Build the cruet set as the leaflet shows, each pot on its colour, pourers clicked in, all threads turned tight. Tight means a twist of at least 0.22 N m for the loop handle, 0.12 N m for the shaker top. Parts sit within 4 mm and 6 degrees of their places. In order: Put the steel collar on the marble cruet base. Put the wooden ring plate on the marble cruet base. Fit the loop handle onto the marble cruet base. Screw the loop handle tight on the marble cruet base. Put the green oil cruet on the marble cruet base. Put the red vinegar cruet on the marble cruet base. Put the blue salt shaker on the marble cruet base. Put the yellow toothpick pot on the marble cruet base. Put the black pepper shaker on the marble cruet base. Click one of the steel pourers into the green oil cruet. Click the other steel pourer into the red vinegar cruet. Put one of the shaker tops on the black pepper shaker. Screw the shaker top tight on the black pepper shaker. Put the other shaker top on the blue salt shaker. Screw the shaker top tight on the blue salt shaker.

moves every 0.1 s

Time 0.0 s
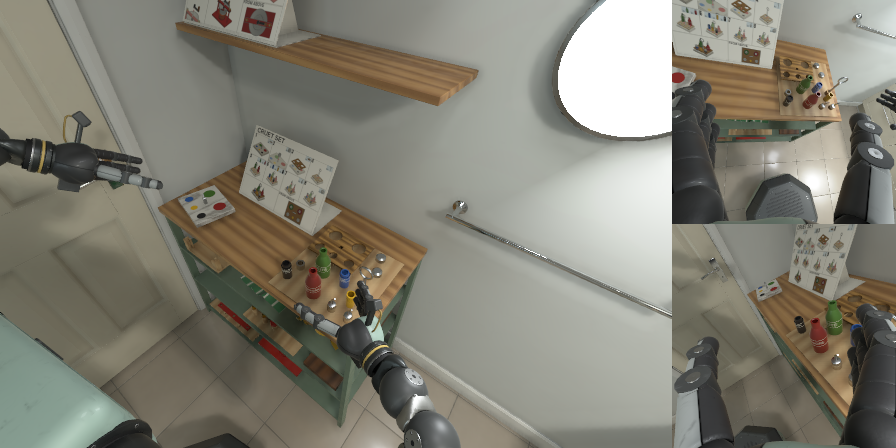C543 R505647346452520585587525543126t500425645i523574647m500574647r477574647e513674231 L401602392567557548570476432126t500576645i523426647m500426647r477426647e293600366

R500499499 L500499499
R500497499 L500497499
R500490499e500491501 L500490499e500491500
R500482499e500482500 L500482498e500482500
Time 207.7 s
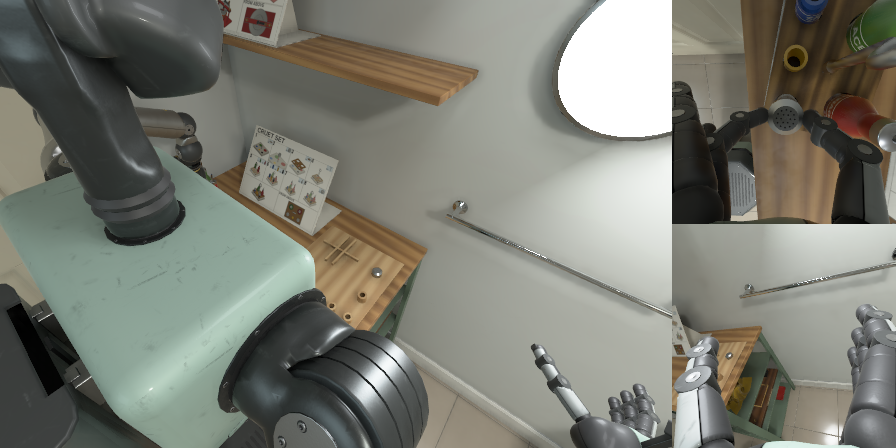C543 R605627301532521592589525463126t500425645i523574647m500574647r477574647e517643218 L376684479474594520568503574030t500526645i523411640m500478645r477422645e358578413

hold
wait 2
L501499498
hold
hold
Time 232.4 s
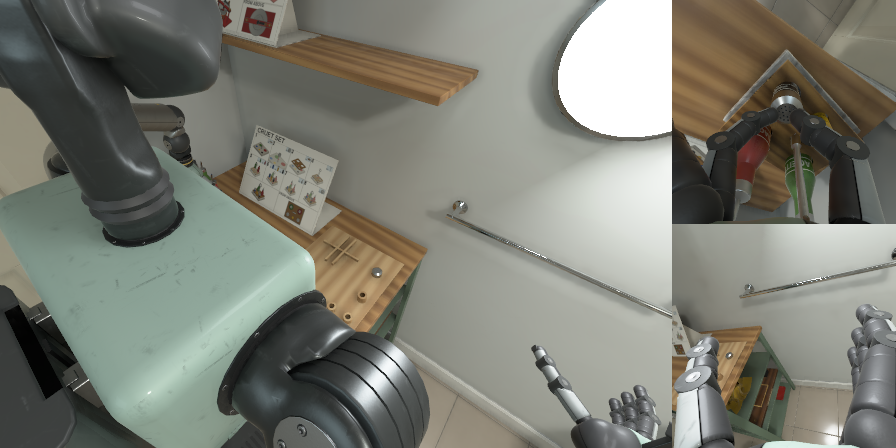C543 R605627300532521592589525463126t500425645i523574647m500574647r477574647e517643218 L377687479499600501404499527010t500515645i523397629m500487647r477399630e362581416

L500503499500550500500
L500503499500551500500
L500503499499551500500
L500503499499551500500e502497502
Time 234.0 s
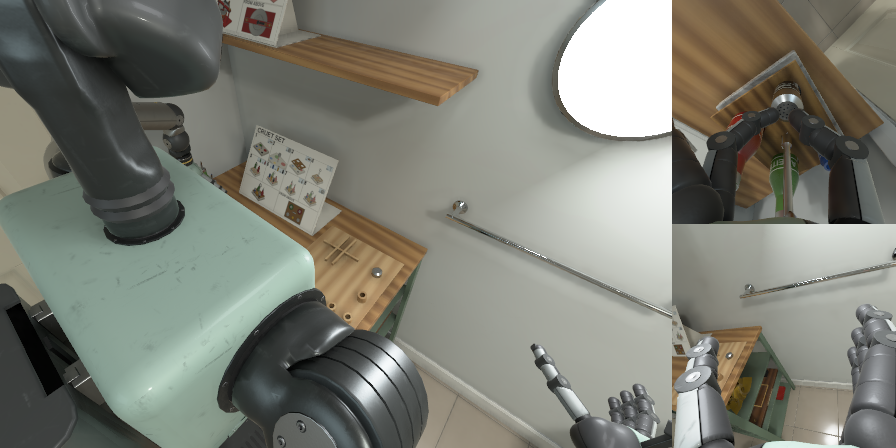C543 R605626301532521592589525463126t500425645i523574647m500574647r477574647e517643218 L378686479500600500400500493008t500514645i523397629m500488647r477399630e361580416

hold
hold
hold
L500503499
L500508499
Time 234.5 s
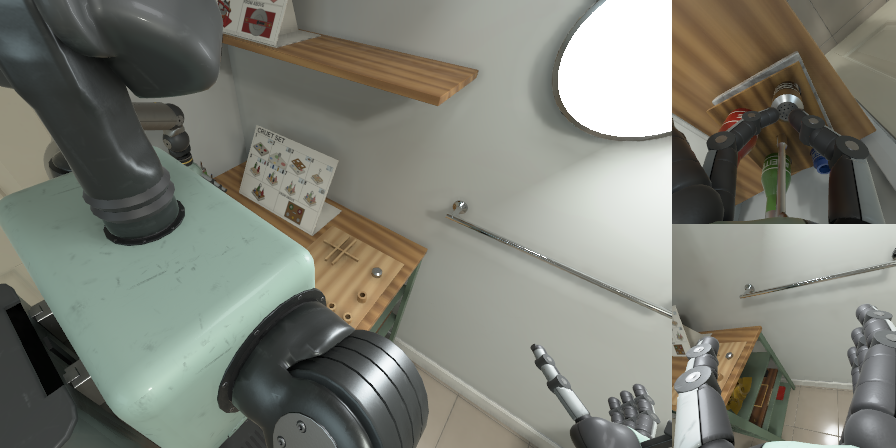C543 R605626301532521592589525463126t500425645i523574647m500574647r477574647e517643218 L378687479500600500401500489008t500514645i523397629m500488647r477399630e362581416

L500511499
L501514499500502500500
L501515499500512500500t500499501
L500514499499523500500e504500503
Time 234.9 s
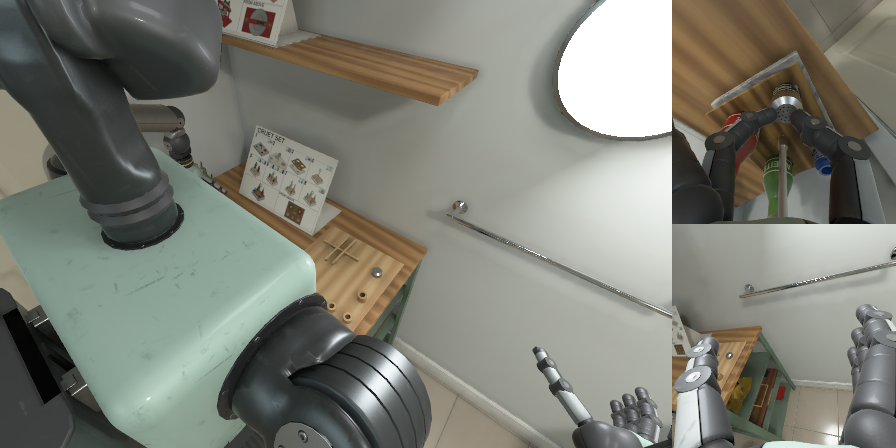C543 R605627299532521592589526463126t500425645i523574647m500574647r477574647e517643218 L377687479499600502400499495011t500515644i523397629m500486647r477399630e362581416

L500514499499528500500
L500514499499529499500
L500514499498529499500
L500514499498529499500m500503500
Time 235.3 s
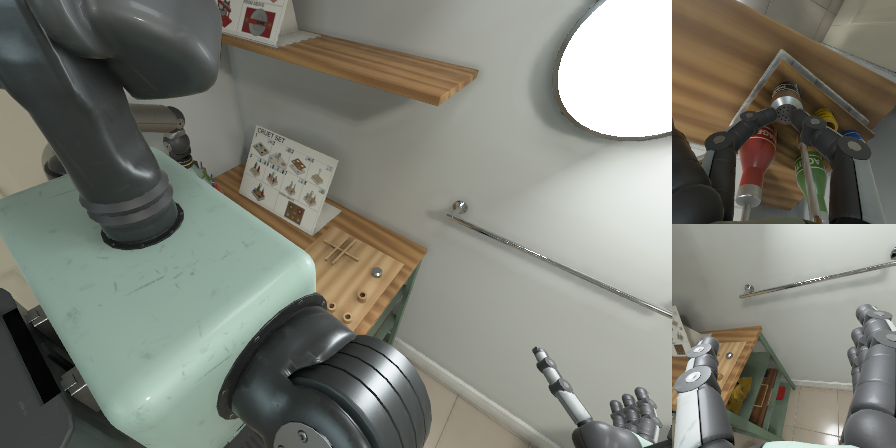C543 R605627299532521592589526463126t500425645i523574647m500574647r477574647e517643218 L377687479499600502407498536011t500515644i523397629m500486647r477399630e362580416

L500514499498530499500t500498502
L501514499498530499500m500504499
L501514500499530499500
L502514500499529499500t500498502m500505498
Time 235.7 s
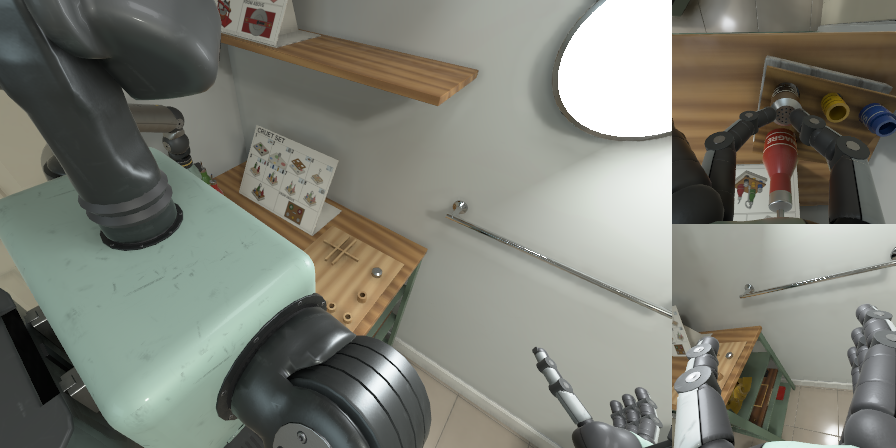C543 R605627299532521592589526463126t500425645i523574647m500574647r477574647e517643218 L377687479499600502430497571012t500514645i523397629m500485648r477399630e362580416

L503514500498522499500m500506498
L503514500497515499500
L500502503500500500500m500507498
hold
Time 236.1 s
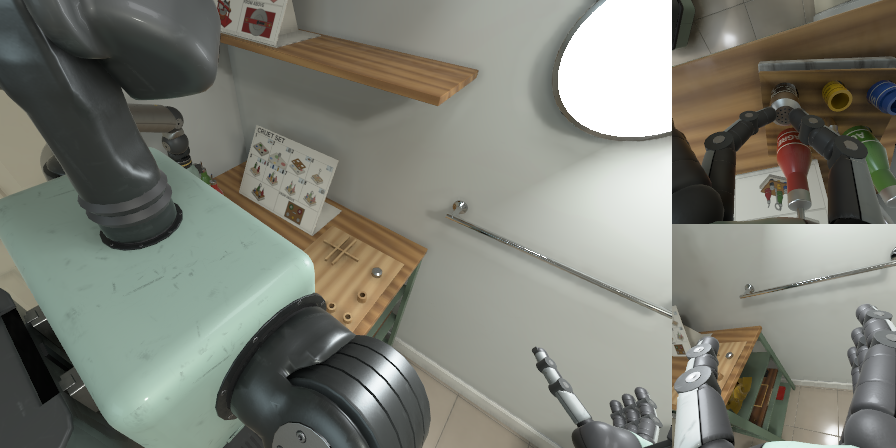C543 R605627300532521592589525463126t500425645i523574647m500574647r477574647e517643218 L376687479498600503443497582010t500514646i523397629m500486647r477399630e361580415

L500504502m500507498
Lt500499500
hold
Lt500497499m500507498
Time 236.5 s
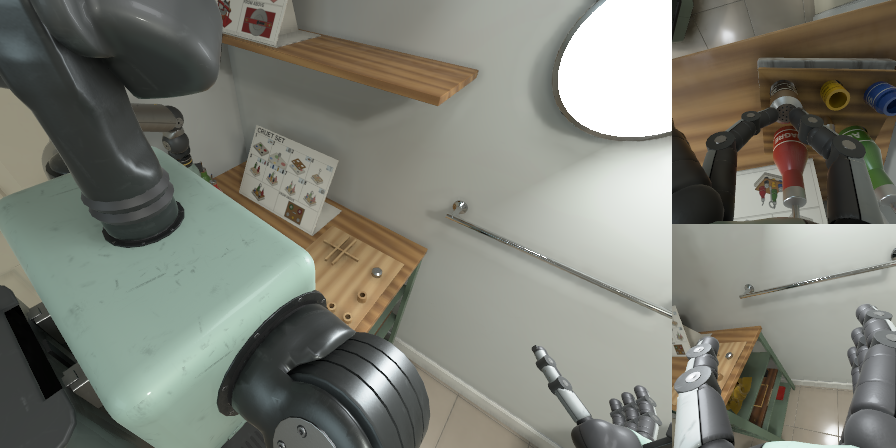C543 R605627300532521592589525463126t500425645i523574647m500574647r477574647e517643218 L377687479498600503442497581009t500514646i523397629m500487647r477399630e361580415

L500499500t500501499m500504498
L500491500t500505498m500499498
L502483498t500510498m500493499
L506477494t500507499m500492501
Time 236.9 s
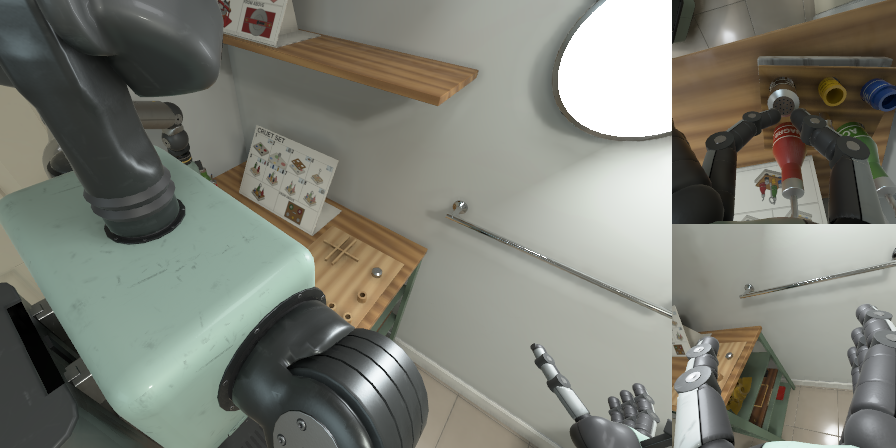C543 R605626301532521592589525463126t500425645i523574647m500574647r477574647e517643218 L377683480498600502442497581011t500517645i523397629m500488645r477399630e360579414

L518480488t500501500m500496502
L532487482500501500500t500501500m500496501
L546495478499502500500t500504500m500494501
L553500475499503500500t500508500m500491500
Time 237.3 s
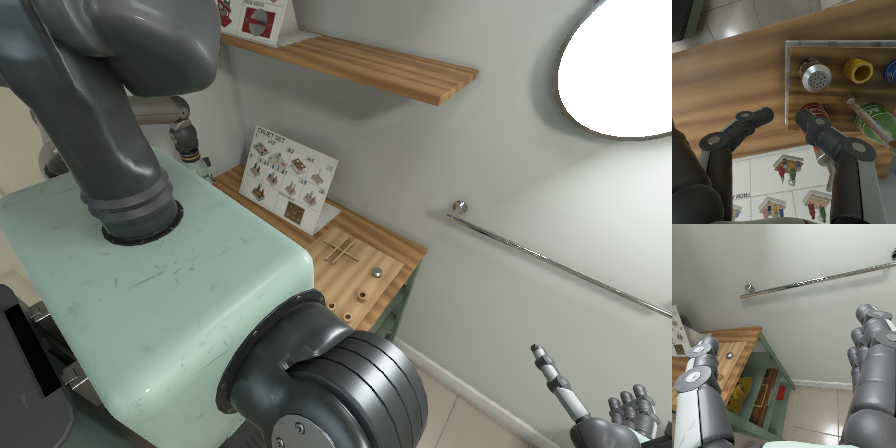C543 R604626300532521592589525463126t500425645i523574647m500574647r477574647e517643218 L390678474499600502443497582022t500521645i523397629m500481646r477399630e359578413

L556504474499504500500t500511500m500489500
L556505474499504500500t500512500m500488500
L556505475499505499500t500510500m500490500
L555506475500505499500m500494500e525500516
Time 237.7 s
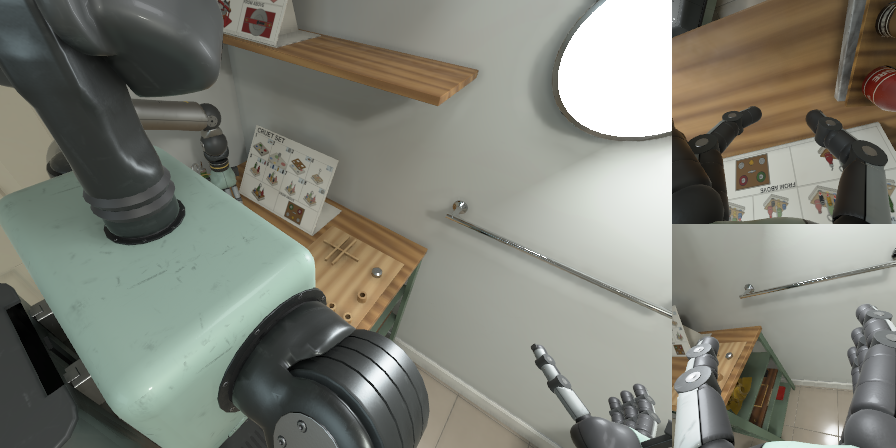C543 R605626301532521592589525463126t500425645i523574647m500574647r477574647e517643218 L415680464499600501448498586046t500532645i523397629m500469647r477399630e366579419

L556507474500505499500
L557506475499506499500
L557507474499506500500
L556506475499506500500
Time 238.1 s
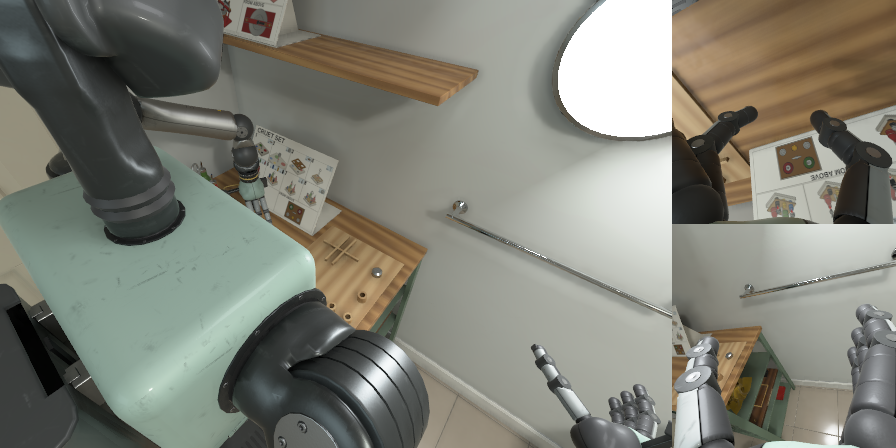C543 R605627300532521592589525463126t500425645i523574647m500574647r477574647e517643218 L441683455499600501456499590051t500535645i523397629m500467646r477399630e381581427

L557507474499507499500
L556506475499507499500
L556506475499506499500e551505509
R499500499 L557506475499506499500
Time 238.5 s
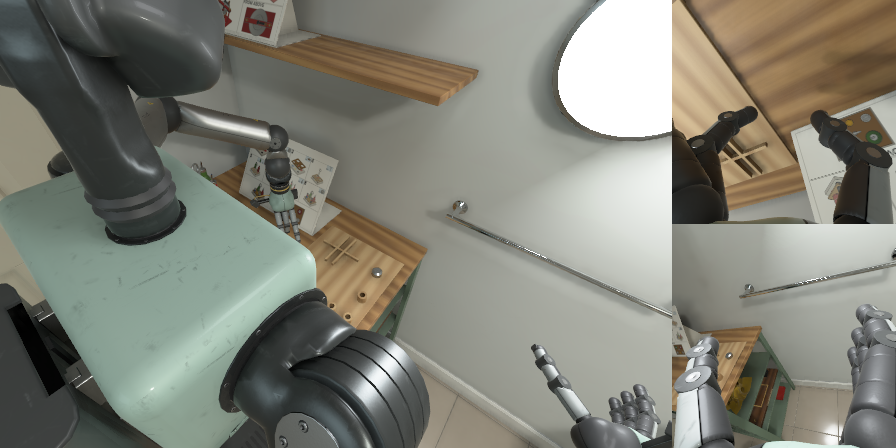C543 R605627300532521592589525463126t500425645i523574647m500574647r477574647e517643218 L466687445500600499464501593051t500535645i523397629m500466646r477399630e401584433

L557506475499507499500
L556507474499506500500
L556507474500506499500
L555507474500506499500
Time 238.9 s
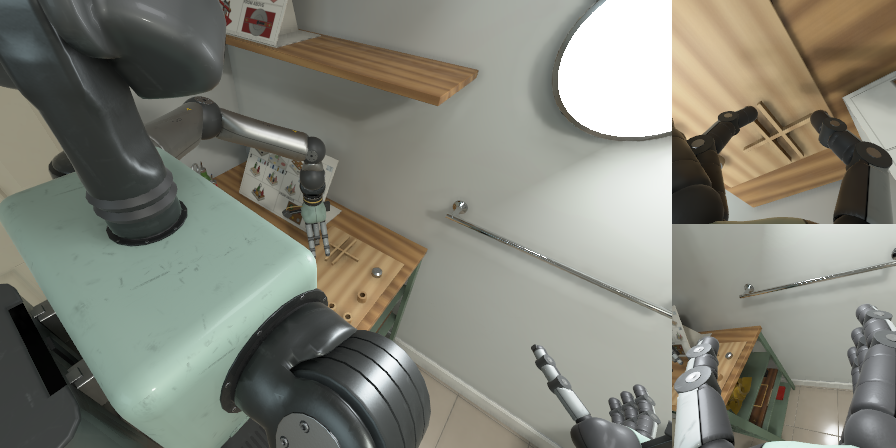C543 R605627300532521592589525463126t500425645i523574647m500574647r477574647e517643218 L492690435501600498474502596051t500535645i523397629m500466646r477399630e425588434

L554507475499505500500
L555506475499505499500e557505481
L556506475500505499500
L556507475500505499500
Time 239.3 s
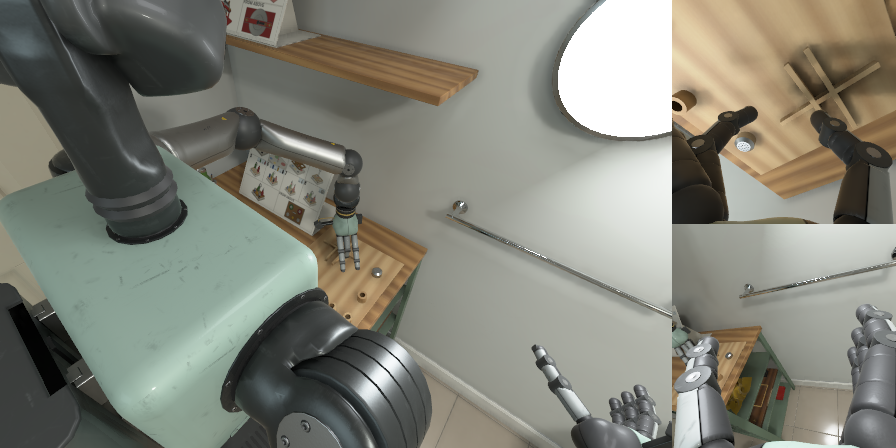C543 R605627300532521592589525463126t500425645i523574647m500574647r477574647e516642218 L517693426501600496481504598051t500535645i523397629m500466646r477399630e450591427

L553509475500504500500
L549509477500503499500
L540508481
L526507488
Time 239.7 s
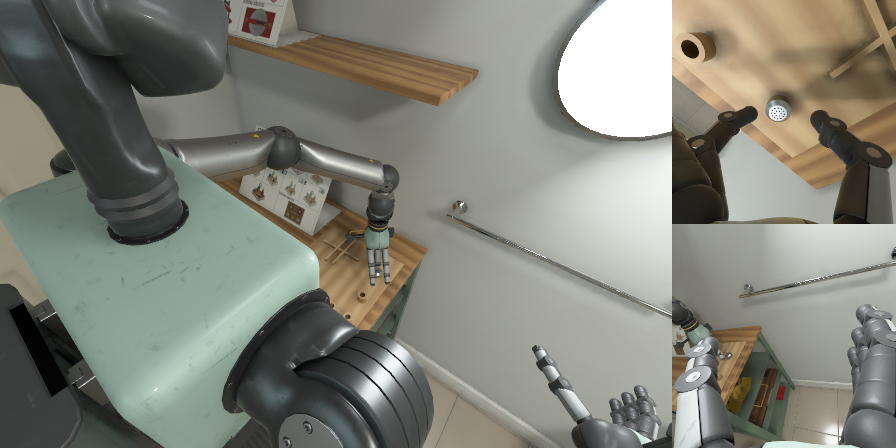C543 R605627300532521592589526463126t500425645i523574647m500574647r477574647e516643218 L539697417501600496486504599051t500535645i523397629m500466646r477399630e472595412

L513504494
L504501498
hold
hold
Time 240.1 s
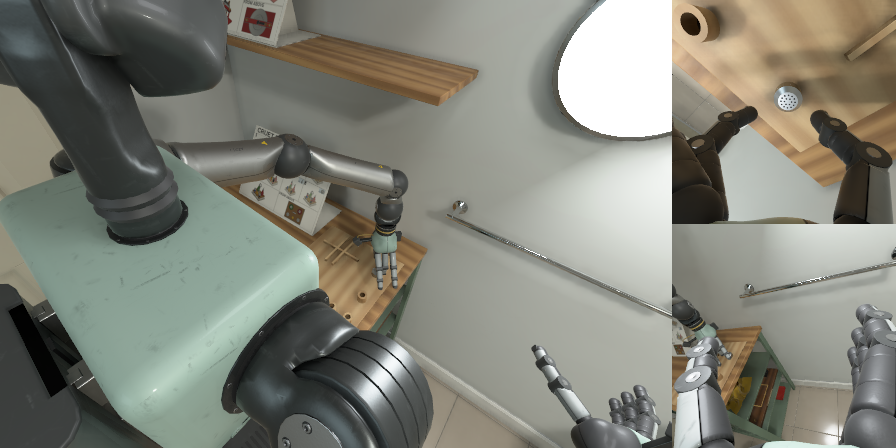C543 R605627300532521592589525463126t500425645i523574647m500574647r477574647e516643218 L543699416501600496486504599051t500535645i523397629m500466646r477399630e476596408

hold
hold
L498499500
L496499501
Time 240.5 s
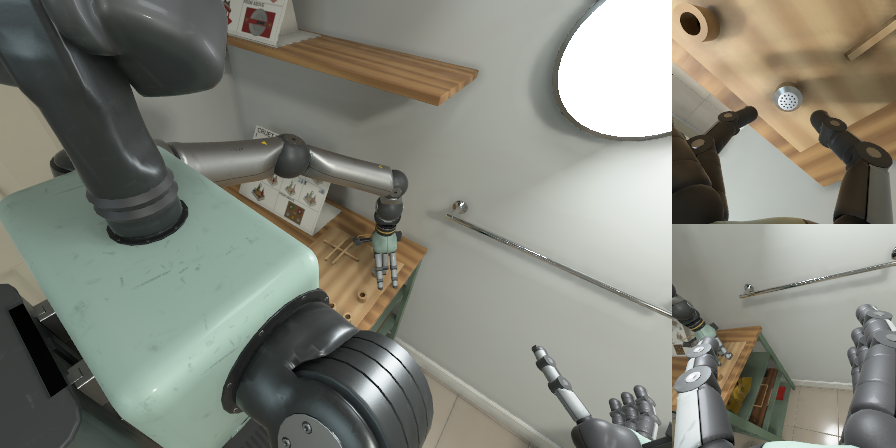C543 R605627300532521592589525463126t500425645i523574647m500574647r477574647e516643218 L543699416501600496486504599051t500535645i523397629m500466646r477399630e476596408

hold
hold
L498499500
hold
L498500500
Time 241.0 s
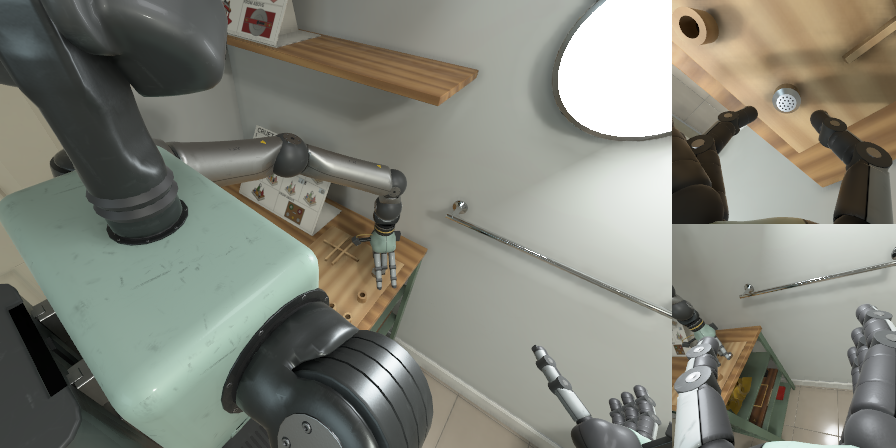C543 R605627300532521592589525463126t500425645i523574647m500574647r477574647e516643218 L543699416501600496486504599051t500535645i523397629m500466646r477399630e476596409

L500507501
L501516501500500501500
L501519500
L500517499t500499500m500501500
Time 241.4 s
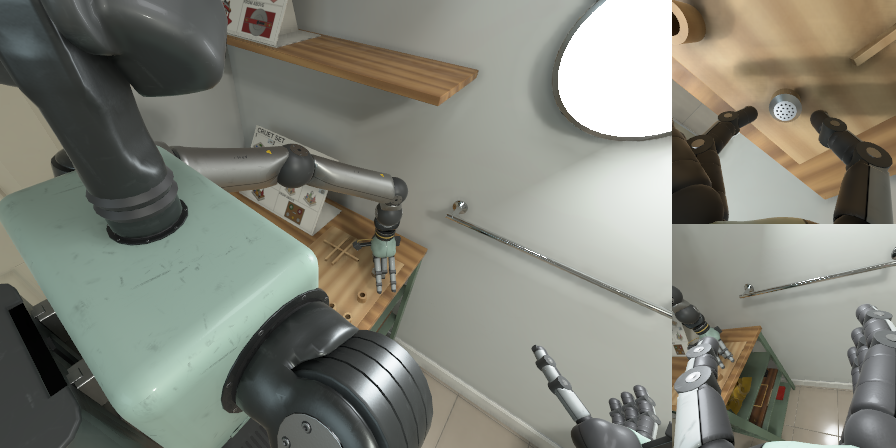C543 R605627300532521592589525463126t500425645i523574647m500574647r477574647e516643218 L543706416500600496486504599051t500535645i523397629m500466646r477399630e479599403

L499514499
L498512500t500495500i500501501m500508499r500500499
L498507500t500499500i500500501m500501500r500499499
Lt500497500m500502500
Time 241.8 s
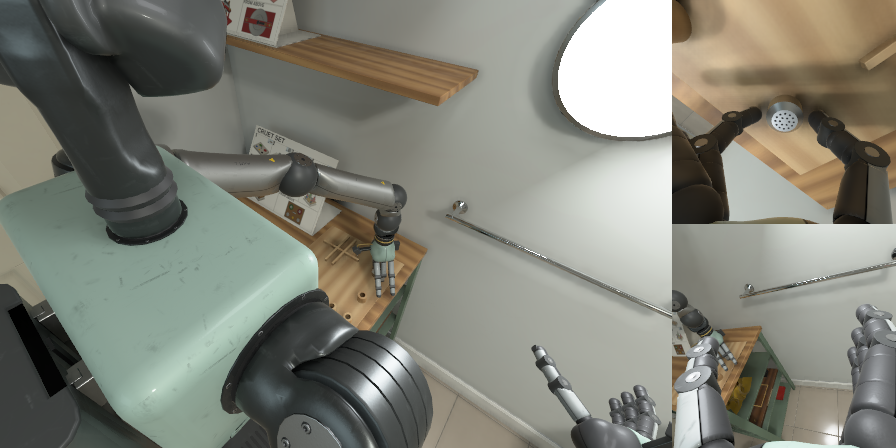C543 R605627300532521592589525463126t500425645i523574647m500574647r477574647e516643218 L543710416500600496486504599045t500533645i523397629m500470646r477400632e481602399

Lt500492499i500502502m500511498r500499499
Lt500485497i500505505m500521494r500502502
Lt500480495i500507506m500527491r500505504
Lt500476492i500508506m500529487r500507505
